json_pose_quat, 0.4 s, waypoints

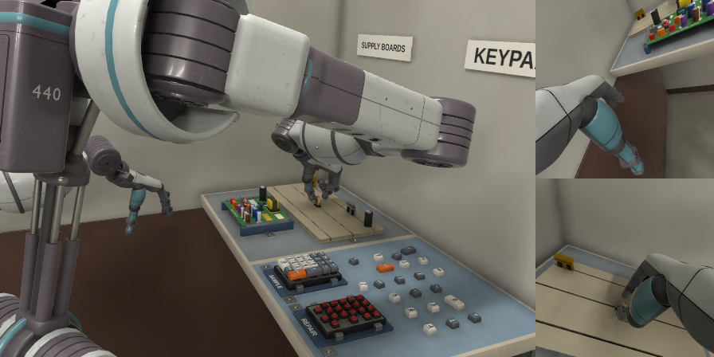R 739 -41 51, 16 18 -97, 76 -65 1, 8, tips 22 39 153, 23 79 155, 8 54 92. L 425 338 -13, 5 2 -100, -100 2 -5, 119, tips 21 14 152, 30 -130 154, 6 -130 154. Base. Camera -410 -621 528, 79 52 -32, 56 -83 2
{"right": {"position": [0.739, -0.041, 0.051], "rotation": [0.049, -0.901, -0.416, -0.113], "gripper": 0.008, "thumb": [0.022, 0.039, 0.153], "index": [0.023, 0.079, 0.155], "middle": [0.008, 0.054, 0.092]}, "left": {"position": [0.425, 0.338, -0.013], "rotation": [0.025, -0.700, 0.714, -0.012], "gripper": 0.119, "thumb": [0.021, 0.014, 0.152], "index": [0.030, -0.130, 0.154], "middle": [0.006, -0.130, 0.154]}, "base": [0.000, 0.000, 0.000]}

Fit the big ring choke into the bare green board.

{"right": {"position": [0.740, -0.041, 0.050], "gripper": 0.009, "index": [0.024, 0.077, 0.155], "middle": [0.008, 0.054, 0.093]}}
